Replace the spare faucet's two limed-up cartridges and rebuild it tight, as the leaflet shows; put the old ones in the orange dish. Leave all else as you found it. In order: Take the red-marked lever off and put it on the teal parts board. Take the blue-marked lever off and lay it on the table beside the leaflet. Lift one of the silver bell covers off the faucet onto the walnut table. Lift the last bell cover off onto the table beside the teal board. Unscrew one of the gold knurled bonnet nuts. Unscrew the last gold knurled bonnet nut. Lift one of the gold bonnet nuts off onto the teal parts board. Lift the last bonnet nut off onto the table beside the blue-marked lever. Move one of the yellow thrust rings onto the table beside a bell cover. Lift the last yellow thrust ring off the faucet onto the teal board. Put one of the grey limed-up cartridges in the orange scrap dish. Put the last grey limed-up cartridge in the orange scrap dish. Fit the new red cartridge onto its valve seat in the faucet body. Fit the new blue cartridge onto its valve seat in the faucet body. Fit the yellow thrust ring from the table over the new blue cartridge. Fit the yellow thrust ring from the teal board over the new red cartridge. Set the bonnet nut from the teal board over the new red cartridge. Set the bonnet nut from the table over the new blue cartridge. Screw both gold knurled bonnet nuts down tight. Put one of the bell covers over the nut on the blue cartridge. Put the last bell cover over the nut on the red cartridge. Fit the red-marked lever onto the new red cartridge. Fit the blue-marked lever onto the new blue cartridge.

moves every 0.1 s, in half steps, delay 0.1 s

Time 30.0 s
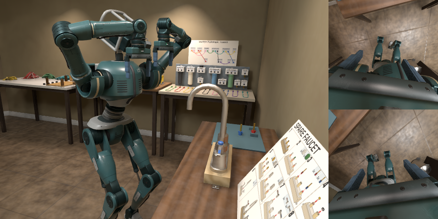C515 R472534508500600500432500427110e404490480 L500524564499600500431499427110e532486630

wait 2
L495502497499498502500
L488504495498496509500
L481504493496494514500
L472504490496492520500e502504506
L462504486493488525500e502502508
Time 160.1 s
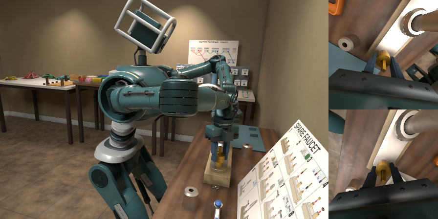C515 R553598435500600500598500518036e510528376 L568596484500600501401499510036e574519555

R501500502499608498500 L500500500500608500500
R501500502499608498500 L500500500501606502500
R501500502499608498500e499492502 L500500500501606502500e504514501
R501500502499608498500 L500500500501608502500
R501500502499608498500 L500500500502608501500
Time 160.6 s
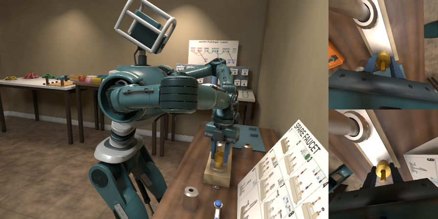C515 R553598435499600501569501428036e510526376 L568596484499600501453499588036e575523556

R501500502499608498500e499488502 L500500500502606501500e504510499
R501500502499608498500 L500500500501606502500
R500500500498606499500 L500500500501606502500
R500500500498604499500 L500500500502600499500e502508499
R500500500500570500500 L500502500502566499500
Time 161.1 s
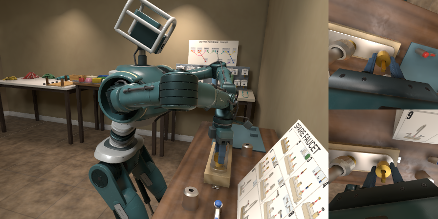C515 R553598436500600501482501402037e510524377 L568596484499600501543499590037e576526556

L498502501502530499500
hold
hold
R502498499500526500500 L500500500500524500500
R502498499500548500500e501490504 L500500500500548500500
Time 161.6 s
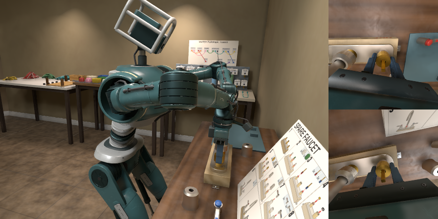C515 R553598436500600501467501406037e510524377 L568596484500600502558499581037e576526556

R500500500500564500500 L500500500500562500500
R500500500498568499500 L500500500502566499500
R498500501500570500500 L498500501502570499500e501502496
R500500500500566500500 L500500500500566500500
R500500500500544500500 L500500500500542500500
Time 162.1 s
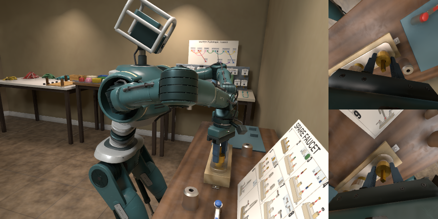C515 R553598436500600501424501435037e510522377 L568596484500600502591500541037e576528557

L499500498502518499500
hold
hold
R500500500500502500512 L499502498500504500511
hold
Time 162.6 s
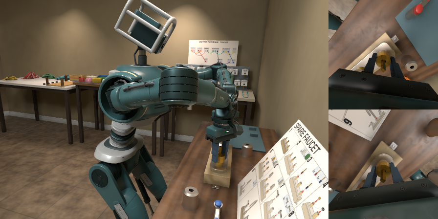C515 R553598436500600501416501446039e510522377 L568596484500600502595500530037e576528556

hold
hold
R500498500500498500500 L501498502
R500486500500494500500 L501488502500494500500
R500470500500488500500 L500476500500486500500
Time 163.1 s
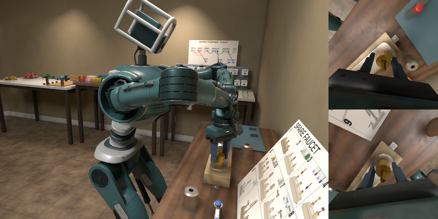C515 R553597436500600501417501445048e510522377 L568595484499600502595500530047e576528556

R500448500500480500500e488474503 L500458500499476498500
R498432499500474500524 L500444500498470501500e491468505
R488434487500468500500 L504438499498464501500e490462507
R477448471500466500500 L510442499500462500525
R463474453501466502500 L528460502500462500500
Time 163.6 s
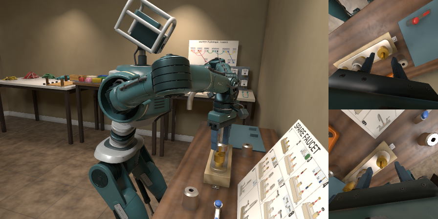C515 R552583434501600501431501428067e505516377 L569583484500600501585500553047e574522558

R455496440501466502500 L545480505500464500500
R452514435498466501500 L560500505500462500500
R450524436498466501500 L564514504500462500500
R450532438501464502500 L560526505499464498500e503510497
R453538439501464502500 L552534506499464498500e503510497
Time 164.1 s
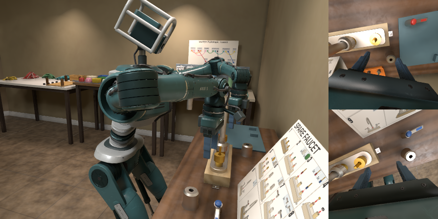C515 R538585416500600501459501409072e484524365 L583582485499600501559500580072e574522559

R455542438500464500500 L547540503499462498500
R454542436500466500500 L545546503500462500500
R455540440500468500500 L543548504500464500500
R460536449498470501500 L539548505499468498500
R472526462498478501500 L528536502499476498500
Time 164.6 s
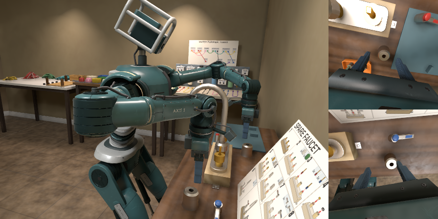C515 R527596400500600500489501401072e463536361 L595594486499600501530500595072e576527557

R482516476500488500500 L517522501499484498500
R492508488500494500500 L509512502500492500500
R496504495 L504506501500496500500
hold
hold
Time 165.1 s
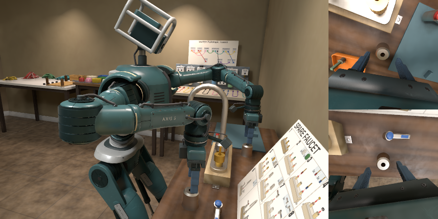C515 R524598397500600500495500400072e458538361 L597597486499600501522500598072e576529557

hold
R498516499 L500514500
R498532499 L502530499e501508498
R496548499 L502548499e503516495
R498552499 L501554498498500499500e504520493
R498544499 L499546498e503522497
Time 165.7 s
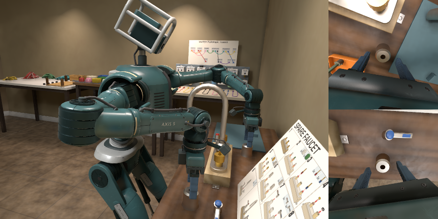C515 R523606397500600500495500400072e459540361 L598605486500600500522500598072e577532556

R500530500 L498530501
R500516500 L498514501
L500504500
L500500500
R500498500500500500460 L500500500500500500460
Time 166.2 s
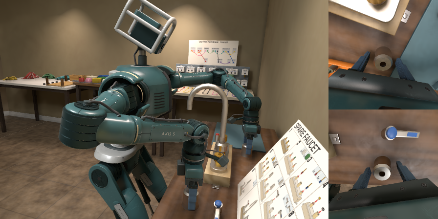C515 R523611397500600500495500400072e459540361 L598610486500600499522501598072e577535555

R500498500498500501460 L500500500500500500460
R500500500498500501460 L500500500500500500460
R500500500500500500460 L500500500500500500460
R500500500500500500460 L500500500500500500460
R500500500500500500490 L500500500500500500490
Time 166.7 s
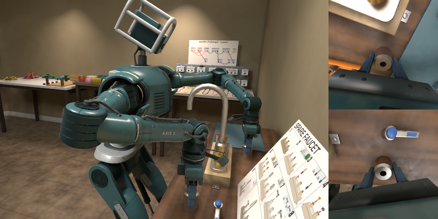C515 R523611397500600500495500400049e460540361 L598610486500600499522501598048e577535555

R500500500500500500490 L500500500500500500490
R500500500500500500490 L500500500500500500490
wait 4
R500484500500494500500 L500488500500494500500
R500464500502490499500 L500472500500488500500
R500438500502484499500 L500448500500480500500
R501418502500476500500e492482502 L500428500500472500500
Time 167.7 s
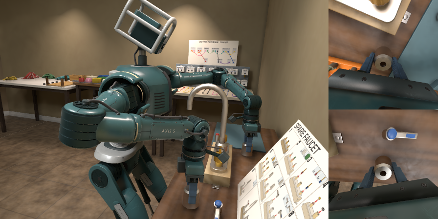C515 R523606396500600500500500400048e458540361 L598606486500600500516500599048e577532556

R501404504500472500500e499474502 L500418500500466500500
R502400506501470502500e509476502 L500416500500464500500
R508406514501468502500e523470501 L498418501500464500500
R520416525501466502500 L494422500500464500500
R533430540500466500500 L487434500500464500500e488460501
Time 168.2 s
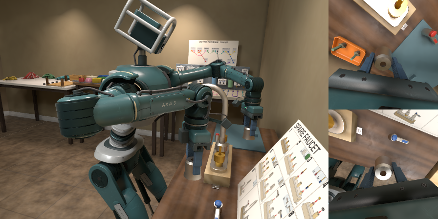C515 R525581399500600500526500404048e462532361 L597585486501600500485500599048e574522557

R541448553500466500500 L479442498500464500500e487462500
R550466564500468500500 L465450496501464502500e488466501
R556480571500468500500 L451458496499464502500e488470508
R560492576500468500500 L438472495500464500500e488472508
R563498579500470500500 L428484496500464500500e488474508
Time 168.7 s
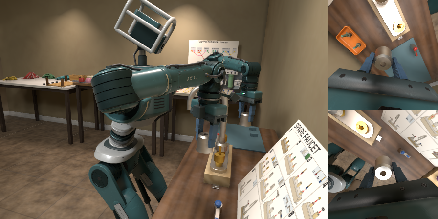C515 R537571414499600500555500416048e484519366 L588571485501600500453500588048e571513559

R560502576500472500500 L419492495500466500500e488476503
R556504571501472498500 L419498495499466502500e490478501
R547510559501474498500 L434510497499466502500
R536514544500478500500 L455520497501466502500
R522518525500482500500 L479520498500476500500
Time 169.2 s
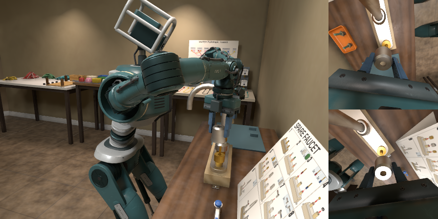C515 R551572433499600500574501433048e504515377 L570572485501600501428500569048e569508558

R509516510502488499500 L493516498500486500500
R501512502 L498510501500492500500
R500506500499498498500
L500502500
hold
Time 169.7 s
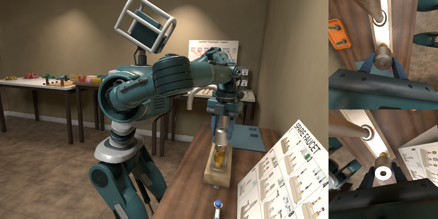C515 R553575435499600500579500439048e506516377 L568575484501600501421500561048e569508558

R500500500
hold
hold
R500514500 L500512500
R500528500 L500528500
R500542500 L502542499
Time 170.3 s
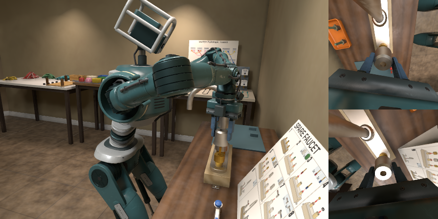C515 R553577435500600500579500439048e506516377 L568576484501600501421500561048e569509558

R502546499 L501546498e507514489
R500538500 L501538498
R500528500 L500530500
R500528500e504508501 L501530502
R500534500e504508501 L500534500
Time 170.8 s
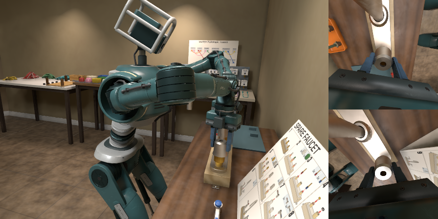C515 R553587435499600500579501439048e508521377 L568586484501600501421500561048e571513556

R502542499 L500540500
R499544498 L500544500
R499536498 L500538500
R500524500 L498524501
R500512500 L498512501
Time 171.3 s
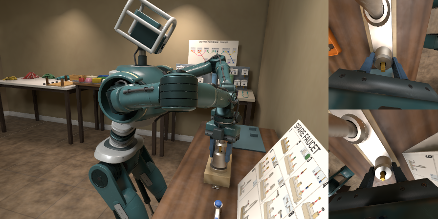C515 R553597435499600500579501439048e510525377 L568596484501600501421500561048e573518554

hold
L500506500501500502500
hold
hold
R500504500500498500516 L498506501500500500516
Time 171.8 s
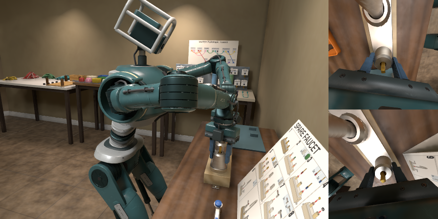C515 R553598435500600500579500439048e510526376 L568597484501600501421500561048e574518554

hold
hold
hold
R500496500 L500496500
R500482500502498499500 L502486499498498501500
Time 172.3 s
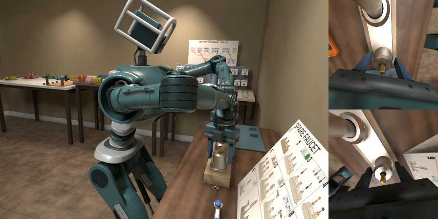C515 R553598435500600500580500439064e510526376 L568597484501600501421500561064e574518554

R500464500504496499500 L502472499496494501500e492480509
R501436502506492498500 L499450498495492504500
R499418498509488495482 L499434502493490504482
R493428471511486495500e446482472 L501434518489486505500
R484456438511486495500 L503448539487484506500
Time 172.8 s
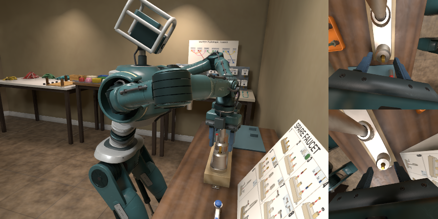C515 R553582433503600507584501446050e502521373 L568584485498600495416501555051e571513561

R477490415511486495500 L507472560488484508500
R476518405511486495500 L510496574490484507500
R478536406509486495500 L509518581489484505500
R479544408509484495500 L509534581489486505500e462538597
R478548411509484495500 L509546579490486507500
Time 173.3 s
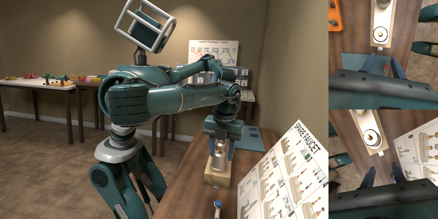C515 R548585411506599515590501457046e483529363 L570583502494599484410502543046e565518582

R478548411511486495500 L510548576490486507500
R478546413511486495500 L508546569491486505500
R480544418509488495500 L507540558493488504500
R486534439505490496500 L506530540495492504500
R491522461501494498500 L503518524
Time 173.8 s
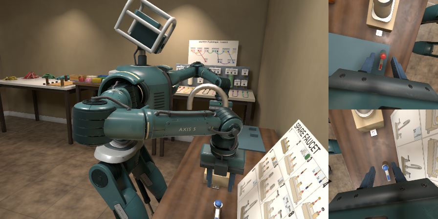C515 R542598388507596526595501469046e464539360 L572595520491596474405500531046e552531604

R496510480 L502510514500498500500
R499504490500500500500 L500504506500498500500
L501502502
R500500500
hold
hold
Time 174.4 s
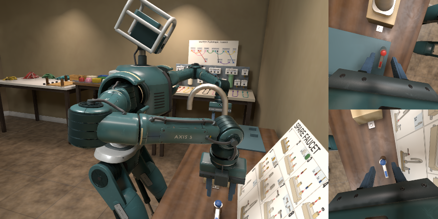C515 R541599385508596526595501470046e463540360 L572597522492596474405500530046e550533606

hold
R501518504e500498500 L499518496
R503538510e506498500 L495536491
R505556515 L494556485501500502500e520504484
R505562517 L492562481
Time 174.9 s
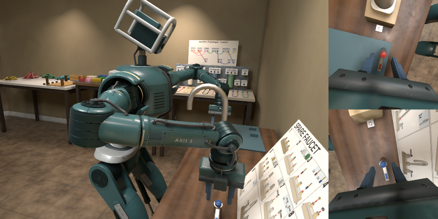C515 R541605386508596526595501470046e464540360 L571602520491596474405500530046e552533605

R504552513499502498500 L494552485
R503534510 L495534491
R500516506 L498516494
hold
hold
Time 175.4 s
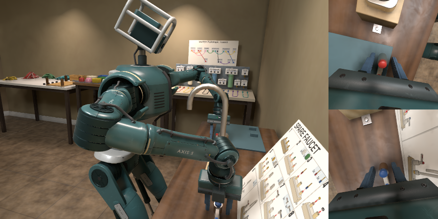C515 R542615389509596526595500469046e467541360 L570611517491596474405499530046e556535600

R500498500500500500460 L500498500500500500460
R500498500500500500460 L500498500500500500460
R500500500500500500460 L500500500500502500460
hold
L501500502500500500500
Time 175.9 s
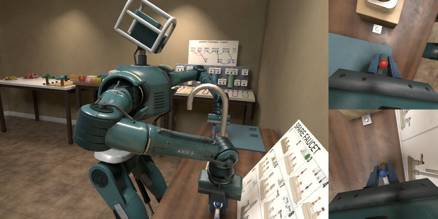C515 R542614389509596526595500469024e467541360 L570611517491596474405499531024e556535600

hold
L500500500
hold
hold
R500484500498500501500 L500488500
R499464498496500501500 L500470500502500499500
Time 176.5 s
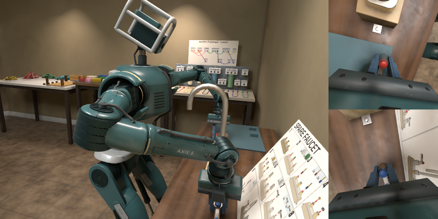C515 R542613389508596525595500469023e467541360 L570611518491596474405499530023e556535601

R499432498494500502500 L502446501506500498500
R500408500495498504500 L500428500508500498500
R500396500493498504500 L500416500508500498500e495464497
R501394504492500502500 L499412498508500498500e496458493
R503396516490500503500 L499410490510500497500
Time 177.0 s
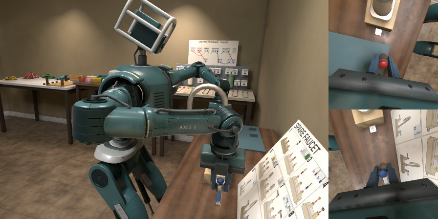C515 R542590389507598519595500469023e466537360 L571592518493598480405499530023e555527600

R506404534491500505500e533462505 L500414479510500497500
R516424560489500505500e550454508 L499424461512502497500
R520448582488500503500e567458514 L496440445512502497500
R522476596490498503500e575460520 L494458429510500497500
R525490599492500502500 L493474419509500495500
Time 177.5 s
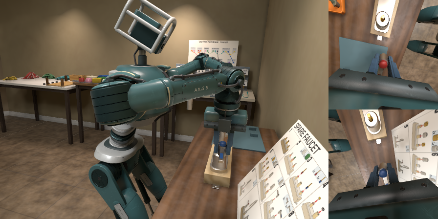C515 R546573406503599510595500470023e480526363 L570574507496599490405499531023e561514586

R526498603492500502500 L491488415509500495500
R526500603492500502500 L492498417508500498500e527470402
R523504598490500503500 L493506427506500498500e518478413
R522508587492500502500 L493512442505502496500
R515516558494500502500 L496516464505500496500
